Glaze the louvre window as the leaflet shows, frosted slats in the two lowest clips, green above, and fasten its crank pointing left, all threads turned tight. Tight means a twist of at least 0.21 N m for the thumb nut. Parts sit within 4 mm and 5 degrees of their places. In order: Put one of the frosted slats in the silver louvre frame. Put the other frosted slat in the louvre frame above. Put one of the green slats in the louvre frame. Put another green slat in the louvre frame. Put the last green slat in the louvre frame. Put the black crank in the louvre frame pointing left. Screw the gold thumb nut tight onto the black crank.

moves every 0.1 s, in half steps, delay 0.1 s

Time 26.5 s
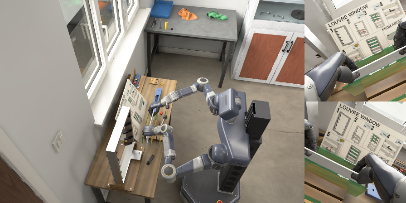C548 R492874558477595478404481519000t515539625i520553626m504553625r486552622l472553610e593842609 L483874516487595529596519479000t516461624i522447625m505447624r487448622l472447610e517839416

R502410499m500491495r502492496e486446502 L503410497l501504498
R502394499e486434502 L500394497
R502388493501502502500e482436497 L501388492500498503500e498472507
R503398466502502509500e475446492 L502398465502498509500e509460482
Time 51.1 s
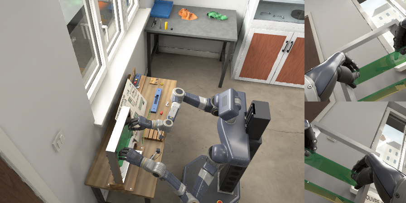C548 R457813480412547492452413510000t515539623i521553625m504553625r487552622l472553610e539820556 L448813437422547542547588490000t515462624i522448625m506448625r487448621l472448609e548866383

Lm497510495
hold
L504498499
R504498502500500500500t502526488i499486494m501495498r501496498l501497499 L504498499500500500500t501473488i498513494m500507496r501503499l502504499
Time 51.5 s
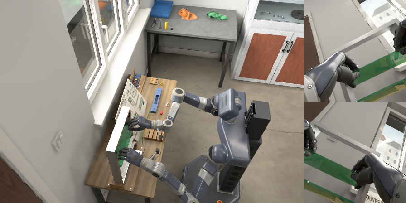C548 R457813480412547492452413510000t515539623i521553625m504553625r487552622l472553610e539820556 L448813438422547542547588490000t515462624i522448625m504448626r487448621l471448610e548866383

Rt500506498i500497499m500499500r500499500l500499500 Lt500493498i500503499m501502499r500501500l501501500
Rt500499500i500501500m500501500r500501500l500501500 L502498499t500501500i500499500m502499500r500499500l500499500
R501498502t500498500i500502500m500502500r500502500l500503500 Lt500502500i501498500m502498500r500498500l500498500
Rt500497499i500503499m500504499r500504500e500496497 Lt500503500i500497500m501497500r500496500l499495500
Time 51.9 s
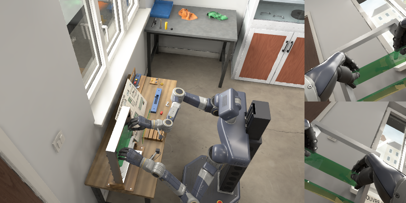C548 R457813480412547492452413510003t515537624i521554625m504554625r487553622l472554610e539820557 L448813437422547542547588489003t515464624i522446625m505447626r487447622l472447610e548866383

R504498502498500501500i500503500r500504500l500504500 Lt500503500i500497500m501496500r500496500l499495500
Li500497500m501497500l500497499
Rt500499500m500502500r500504500l500505500 Lt500501500m500496500r500496500l501494499
R507494499t500500501i500501500m500502501l501505499 L508494501t500499500i500498500m499497500
